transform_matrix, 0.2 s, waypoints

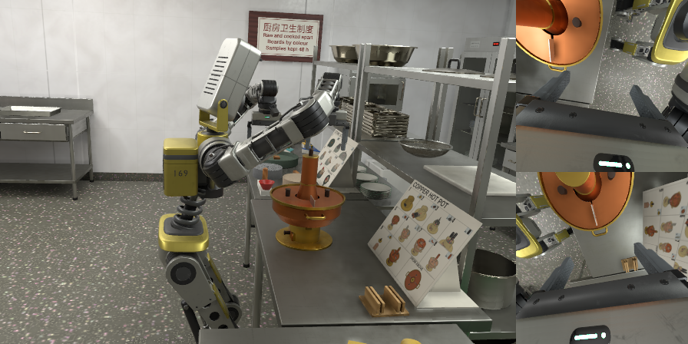R 404 -107 398, -1 0 -100, 99 -11 -1, 110. L 252 132 353, -1 0 -100, -99 11 1, 110. Base. Camera -99 -1443 690, 20 94 -27, 98 -19 5
right matrix: 0.115 0.993 -0.005 0.404 0.993 -0.115 0.001 -0.107 0.000 -0.005 -1.000 0.398; gripper: 0.110
left matrix: -0.112 -0.994 -0.006 0.252 -0.994 0.112 0.001 0.132 0.000 0.006 -1.000 0.353; gripper: 0.110
base: 0.000 0.000 0.000

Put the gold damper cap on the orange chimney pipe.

right matrix: 0.117 0.993 -0.009 0.405 0.993 -0.117 -0.004 -0.116 -0.005 -0.008 -1.000 0.398
left matrix: -0.112 -0.994 -0.006 0.253 -0.994 0.112 0.001 0.133 -0.001 0.006 -1.000 0.353
